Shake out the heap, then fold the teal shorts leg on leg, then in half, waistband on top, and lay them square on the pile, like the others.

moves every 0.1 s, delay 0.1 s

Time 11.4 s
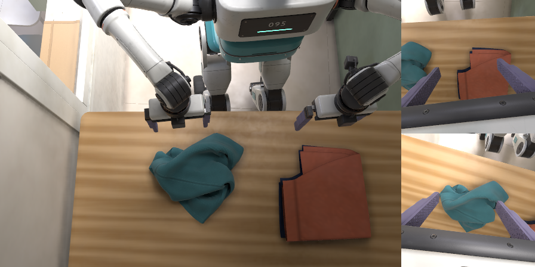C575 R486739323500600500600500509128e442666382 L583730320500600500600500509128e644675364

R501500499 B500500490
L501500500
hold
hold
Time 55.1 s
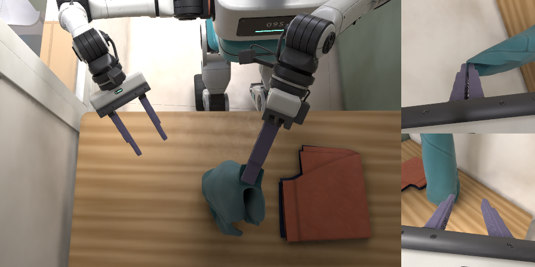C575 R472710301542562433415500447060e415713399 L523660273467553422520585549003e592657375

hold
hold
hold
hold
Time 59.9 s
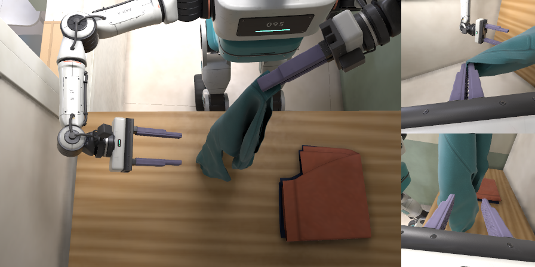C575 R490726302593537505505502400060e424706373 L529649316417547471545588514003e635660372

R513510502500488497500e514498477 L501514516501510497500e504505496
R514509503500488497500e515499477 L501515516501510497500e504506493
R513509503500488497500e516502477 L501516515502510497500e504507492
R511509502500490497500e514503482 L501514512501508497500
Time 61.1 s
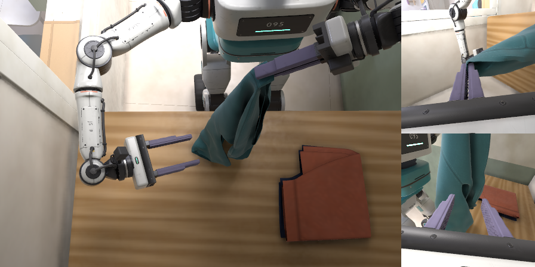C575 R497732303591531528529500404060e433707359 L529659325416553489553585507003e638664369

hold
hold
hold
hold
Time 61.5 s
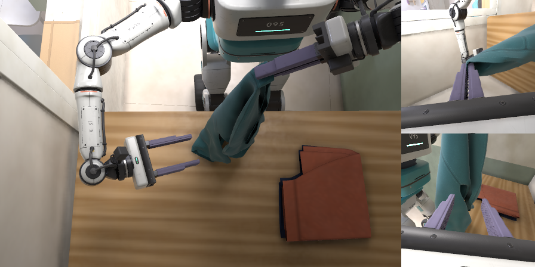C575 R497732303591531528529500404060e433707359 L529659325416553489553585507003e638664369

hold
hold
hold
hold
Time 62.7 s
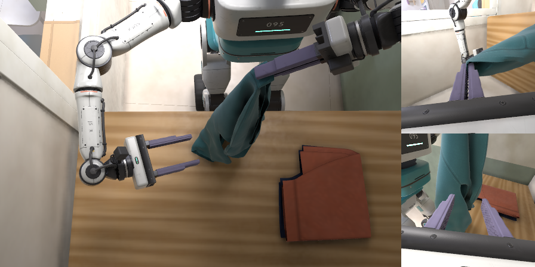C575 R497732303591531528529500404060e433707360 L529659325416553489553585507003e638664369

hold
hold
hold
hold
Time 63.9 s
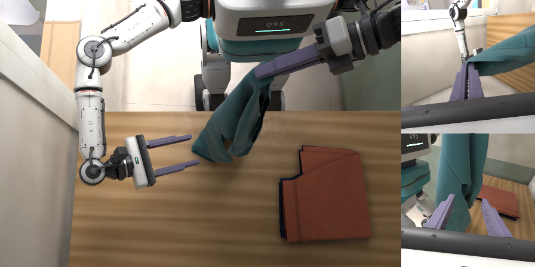C575 R497732303591531528529500404060e433707359 L529659325416553489553585507003e638664369

hold
hold
hold
hold
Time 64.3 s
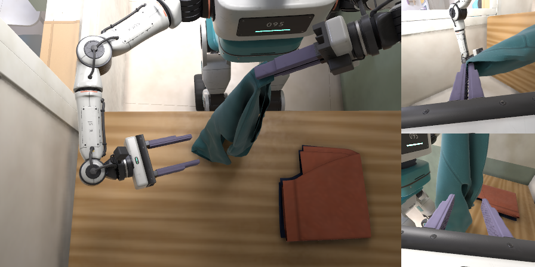C575 R497732303591531528529500404060e433707359 L529659325416553489553585507003e638664369

hold
hold
hold
hold
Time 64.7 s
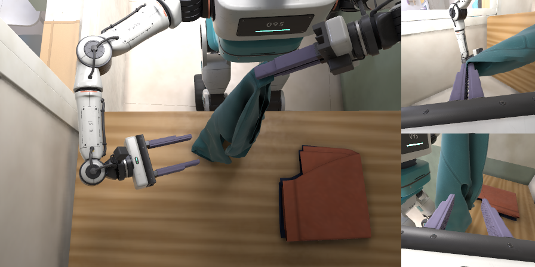C575 R497732303591531528529500404060e433707359 L529659325416553489553585507003e638664369

hold
hold
R505500494500500500496
R511500488500500500489
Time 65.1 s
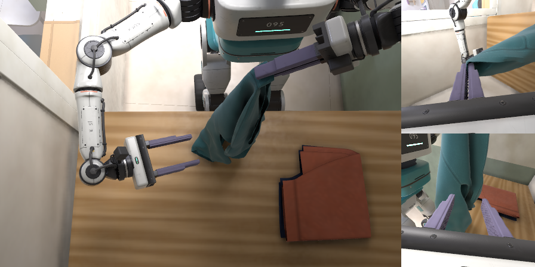C575 R498732302591531528529500404060e434707359 L529659325416553489553585507003e638664369

R518500483 L501500499
R522499481500500500483
R525499485
R527500492499499500497
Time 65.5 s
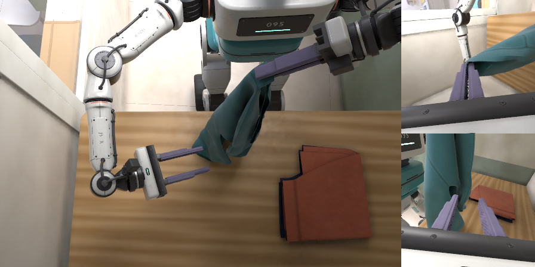C575 R507732295591531529530501405043e442707351 L529659325416553489553585507003e638664369

R528500498499496500500 L500499501
R528500502500494500500
R530500503500494500500e518497488
R530500504500494500500e519496488
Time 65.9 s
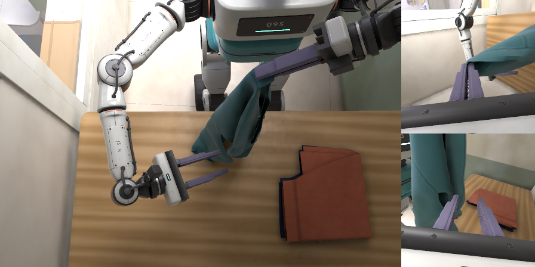C575 R520732295588531535537500407043e449707346 L529659325416553489553585507003e638664369

R525499504500495500497
R517500503500497500500
R509500501
R503500500500499500500
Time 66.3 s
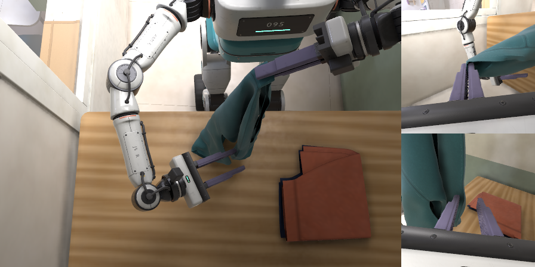C575 R528732296586531540542500409040e453706343 L529659325416553489553585507003e638664369

hold
hold
hold
hold
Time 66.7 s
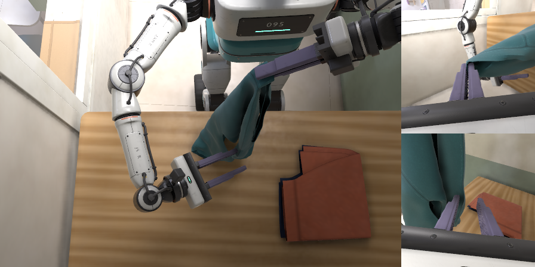C575 R528732296586531541543500410040e454707342 L529659325416553489553585507003e638664369

hold
hold
hold
hold
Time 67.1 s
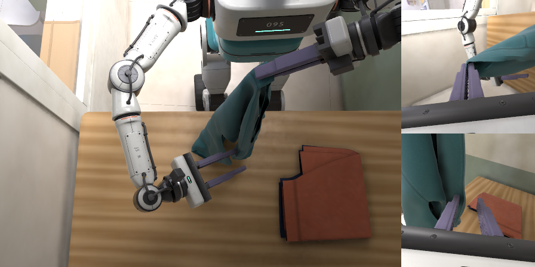C575 R528732296586531541543500410040e454707342 L529659325416553489553585507003e638664369

hold
hold
hold
hold
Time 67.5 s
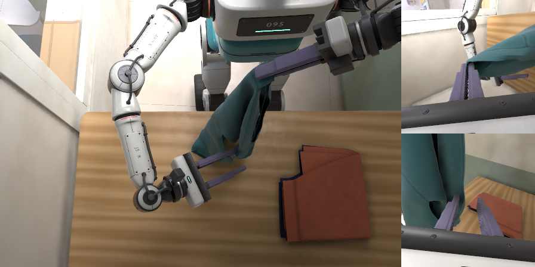C575 R528732296586531541543500410040e454707342 L529659325416553489553585507003e638664369

hold
hold
R500498500 L500498501500502501500
R499496500 L501495503500504501500
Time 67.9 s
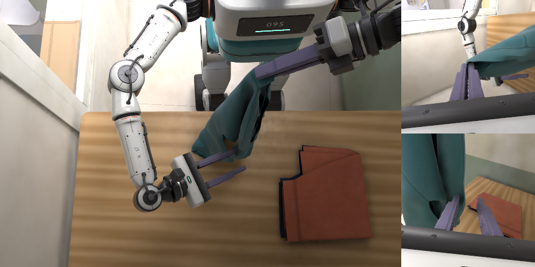C575 R528732296586531541543500410040e454706342 L529659325416553490552585506003e638664369

R499495499 L501493504500506502500
R498493498 L501491505500508503500
R498492498 L502491505501509504500
R498493498 L502491506500509504500
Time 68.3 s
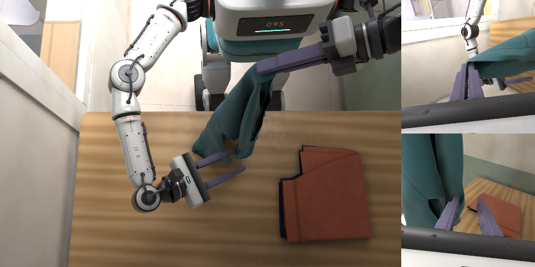C575 R527729296586531541543500410040e455706342 L530656327413549500549587501003e636666365

R498493499 L501491506500509503500
R498492499 L501490506500509503500
R498492498 L502491505500509503500
R499493498 L502491506500509504500
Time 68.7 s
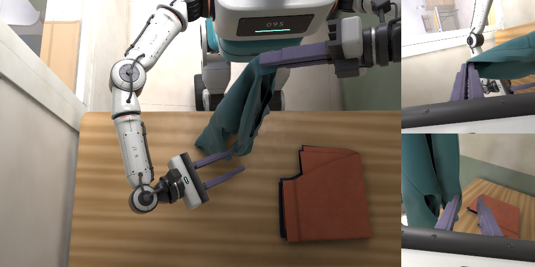C575 R526726295586531541543500410040e456705342 L530652330412546511545589494003e633668362

R499493498 L502491506501509504500
R498493499 L502491506501509503500
R498495499 L502492504500507503500
R499496499 L501495503500505502500
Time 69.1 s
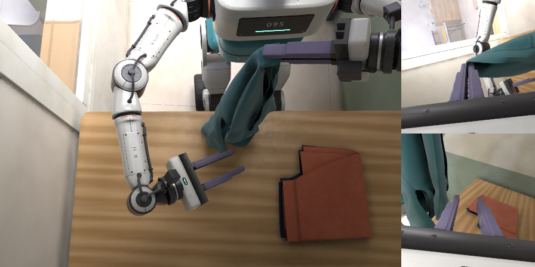C575 R526723294586531541543500410040e457704341 L531649332412542522541591490003e629670360

hold
R500499500
L500499501
hold
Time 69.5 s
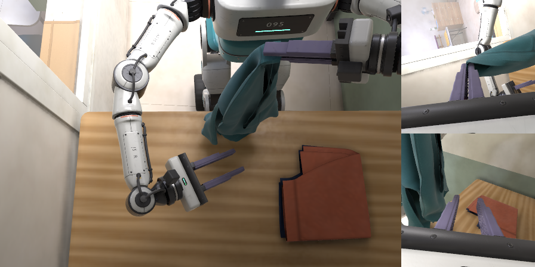C575 R525723294586531541543500410040e457704341 L532648332412541525539591489003e627670359

L500499500
hold
hold
hold
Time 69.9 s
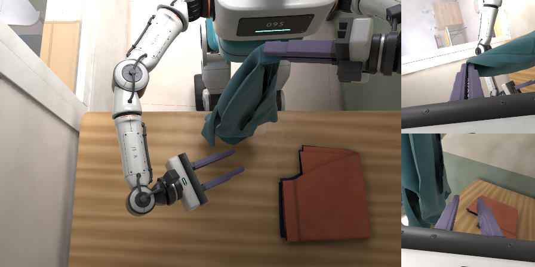C575 R525723294586531541543500410040e457704341 L531648332412541525539591489003e627670359

hold
hold
hold
hold
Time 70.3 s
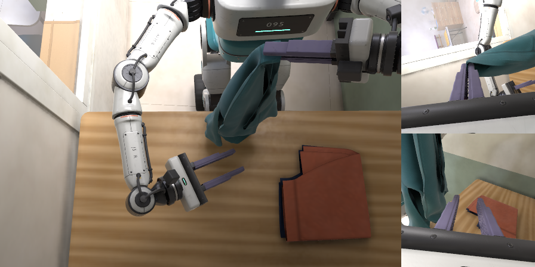C575 R525723294586531541543500410040e457704341 L531648332412541525539591489003e627670359

hold
hold
hold
hold
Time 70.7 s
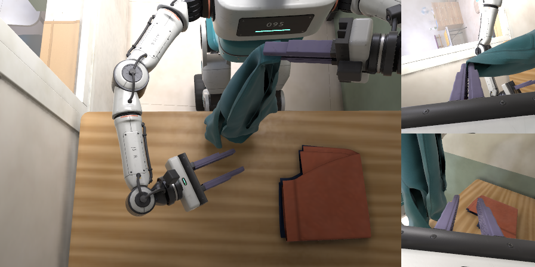C575 R525723294586531541543500410040e457704341 L531648332412541525539591489003e627670359

hold
hold
hold
hold
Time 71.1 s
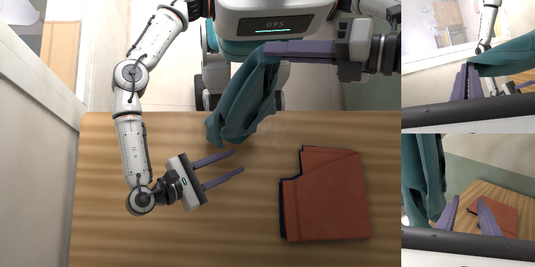C575 R525723294586531541543500410040e457704341 L531648332412541525539591489003e627670359

hold
hold
hold
hold
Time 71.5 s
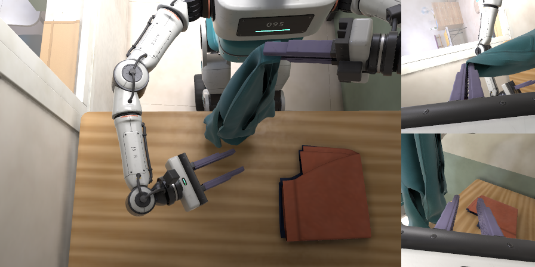C575 R525723294586531541543500410040e457704341 L531648332412541525539591489003e627670359

hold
hold
hold
hold
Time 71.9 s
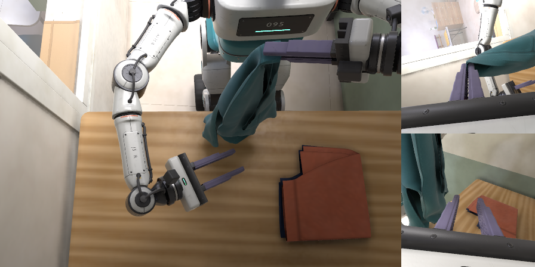C575 R525723294586531541543500410040e457704341 L531648332412541525539591489003e627670359

hold
hold
hold
hold
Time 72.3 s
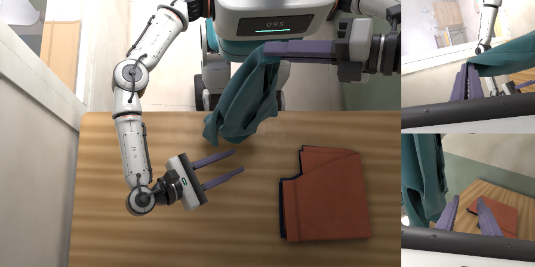C575 R525723294586531541543500410040e457704341 L531648332412541525539591489003e627670359

hold
hold
hold
hold
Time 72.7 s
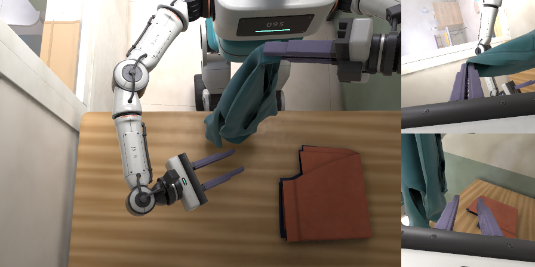C575 R525723294586531541543500410040e457704341 L531648332412541525539591489003e627670359

hold
hold
hold
hold
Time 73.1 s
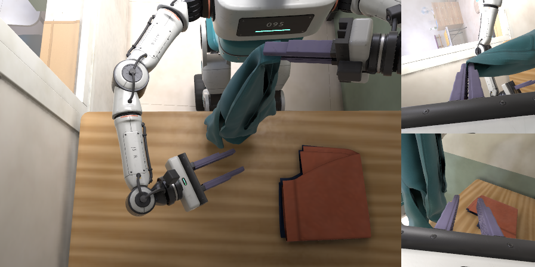C575 R525723294586531541543500410040e457704341 L531648332412541525539591489003e627670359

hold
hold
hold
hold
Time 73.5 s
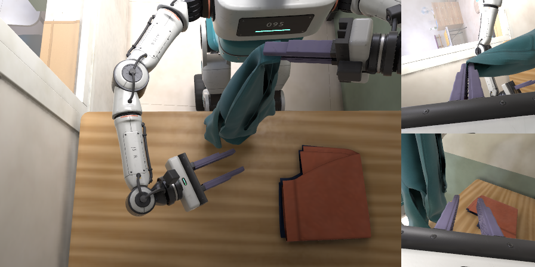C575 R525723294586531541543500410040e457704341 L531648332412541525539591489003e627670359

hold
hold
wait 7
R500500505500500499500
R500499510501499498497
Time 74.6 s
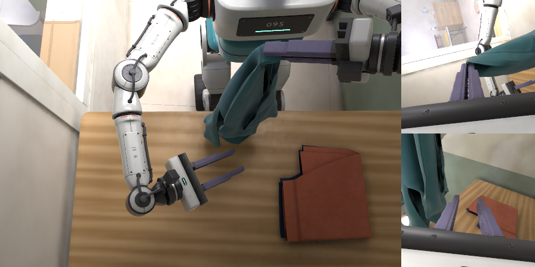C575 R526723295586531541543500410040e456704342 L532648332412541525539591489003e627670359

R500498515502498497500
R501499519502498496500e483498511
R501499520502498496500
R501499519502498496497
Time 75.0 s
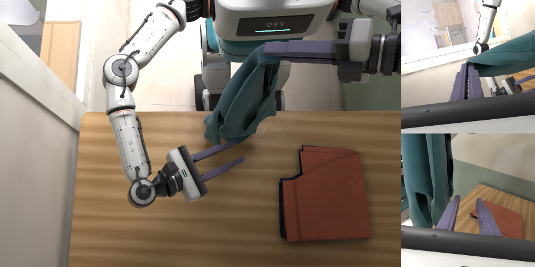C575 R526722302586525544545500411037e449704346 L531648332412541525539591489003e627670359

R502499518502498496500
R503499517502498496500
R504499517502498497500
R506500516501498498500
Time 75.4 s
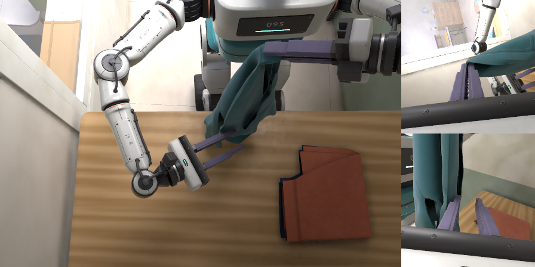C575 R527722310586519547548500412034e444705349 L531648332412541525539591489003e627670359

R509502514
R512503513500499499500
R513503512
R514503511
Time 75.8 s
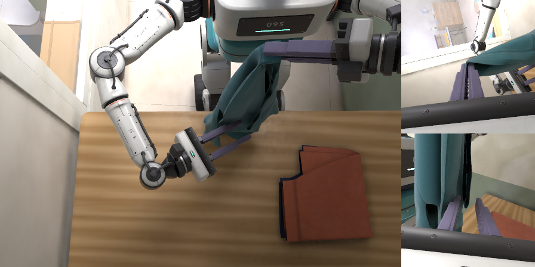C575 R532723316586517548549500413034e442706351 L532648332412541525539591489003e627670359

R515503509e500497501
R515503508e501497500
R513503506e502498499
R509502504
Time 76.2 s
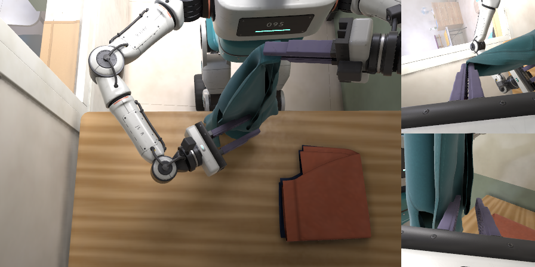C575 R538724319586517548549500413034e442705351 L532648332412541525539591489003e627670359

R505500502
hold
R500500500
hold
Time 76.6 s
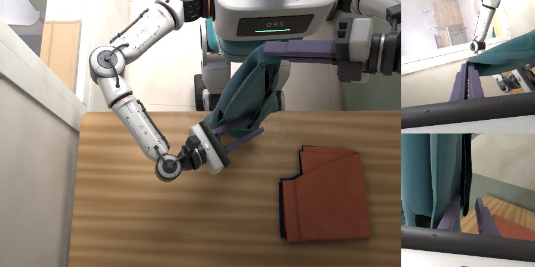C575 R540724320586517548549500413034e442705351 L531648332412541525539591489003e627670359

hold
hold
hold
hold
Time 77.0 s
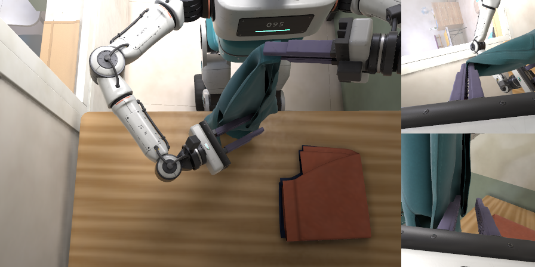C575 R540724320586517548549500413034e442705351 L531648332412541525539591489003e627670359

hold
hold
hold
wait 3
R494498495
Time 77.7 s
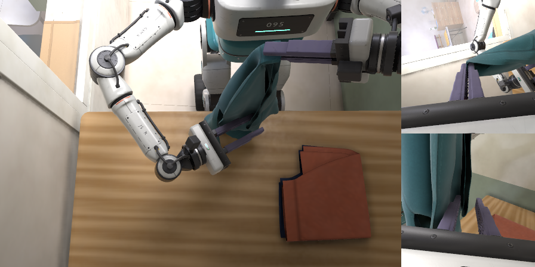C575 R540724320586517548549500413034e442705351 L531648332412541525539591489003e627670359

R486497489
R479495484
R474494481
R472495485500503500500
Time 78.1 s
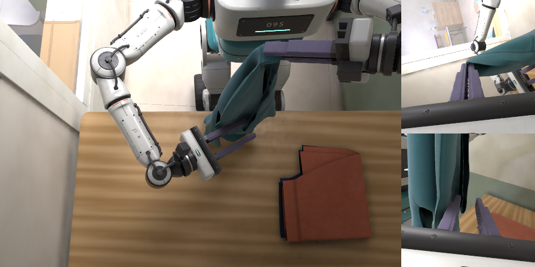C575 R533723314586517548549500413034e443705350 L531648332412541525539591489003e627670359

R472496490500506500500e488498510
R472495494500510501500
R473495495500513501500
R473496495500515501500
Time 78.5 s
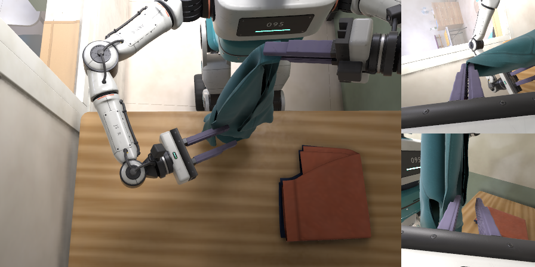C575 R519720310592518535536500407034e435705358 L532648332412541525539591489003e627670359

R473496495500515501500
R473496495500515501500
R473497494500515501503
R473497494500515500500
